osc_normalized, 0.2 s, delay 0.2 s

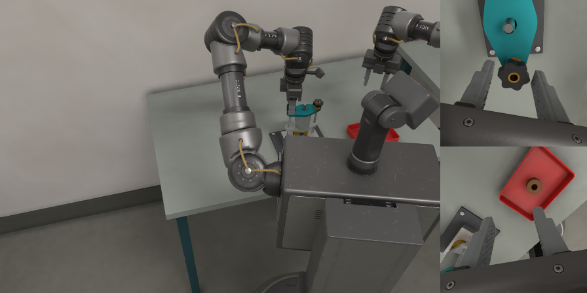R 600 -143 232, 0 0 -100, -30 -95 0, 46. L 494 143 199, 0 0 -100, -100 -4 0, 46. Base. Camera -578 223 1172, 66 11 -74, 12 -99 -4

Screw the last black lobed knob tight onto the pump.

[0.000, 0.000, 0.000, 0.000, 0.000, 0.000, 0.17, 0.000, -0.003, -0.001, 0.002, -0.001, -0.674, 0.17, 0.000, 0.000, 0.000]
